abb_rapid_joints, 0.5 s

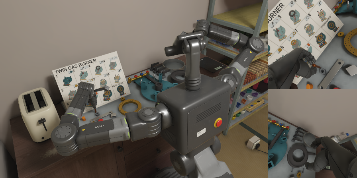R joints 150 73 -106 123 87 -93 61, 421 -330 258, 0 -1 -100, 97 -26 0, 59, tips 15 10 124, 24 83 125, 6 84 125, -10 41 66, -22 39 60. L joints 97 75 -84 114 77 -59 23, 500 309 76, 0 1 -100, -94 34 0, 15, tips 15 -31 124, 24 -62 126, 6 -60 125, -10 -40 66, -21 -39 60. Torso joints 185. Base. Camera -426 557 847, 71 -40 -59, -53 -85 -5
T_ROB_R: MoveAbsJ [150.0,73.0,-105.5,122.6,86.7,-93.4,60.9], vmax, fine, tool0;
T_ROB_R: g_MoveTo 58.6;
T_ROB_R: Set_thumb [15.4,10.0,124.1];
T_ROB_R: Set_index [23.7,83.5,125.0];
T_ROB_R: Set_middle [6.3,83.7,125.4];
T_ROB_R: Set_ring [-10.0,40.5,65.7];
T_ROB_R: Set_little [-21.6,38.7,59.6];
T_ROB_L: MoveAbsJ [96.9,74.9,-84.4,114.3,77.1,-58.8,22.6], vmax, fine, tool0;
T_ROB_L: g_MoveTo 15.2;
T_ROB_L: Set_thumb [15.0,-31.2,124.2];
T_ROB_L: Set_index [23.5,-62.3,125.6];
T_ROB_L: Set_middle [6.2,-60.4,125.4];
T_ROB_L: Set_ring [-9.6,-40.3,66.3];
T_ROB_L: Set_little [-21.5,-39.1,59.8];
Set_torso [184.9];
Set_base [0.0,0.0,0.0];

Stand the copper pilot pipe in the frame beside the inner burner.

T_ROB_R: Set_thumb [15.3,10.2,124.1];
T_ROB_R: Set_index [23.6,83.5,125.0];
T_ROB_R: Set_middle [6.2,84.3,125.2];
T_ROB_R: Set_ring [-10.0,40.6,65.4];
T_ROB_R: Set_little [-21.3,38.6,59.6];
T_ROB_L: MoveAbsJ [96.5,74.9,-84.5,114.3,76.8,-58.4,22.8], vmax, fine, tool0;
T_ROB_L: g_MoveTo 0.0;
T_ROB_L: Set_thumb [15.1,-39.6,123.3];
T_ROB_L: Set_index [23.6,-54.2,124.7];
T_ROB_L: Set_middle [6.2,-54.7,124.5];
T_ROB_L: Set_ring [-9.6,-40.2,65.3];
T_ROB_L: Set_little [-21.5,-39.1,58.8];
Set_base [-0.1,0.1,0.0];
